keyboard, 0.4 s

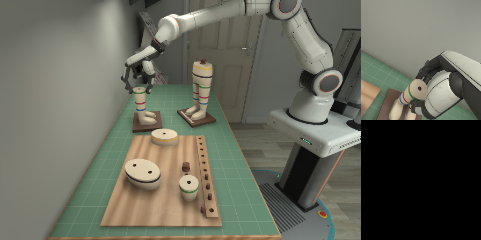R -183 296 791, -5 100 -3, -100 -5 5, 54, tips 22 29 176, 34 105 178, 9 104 178, -15 61 79, -31 59 72. Base. Camera 492, 0 50 87, 100 -1 0

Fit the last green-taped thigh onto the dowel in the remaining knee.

> d4 r24 s5 z16 thumb 0 -7 0 index -1 8 0 middle 0 7 0 ring 0 -3 12 little -1 -2 8
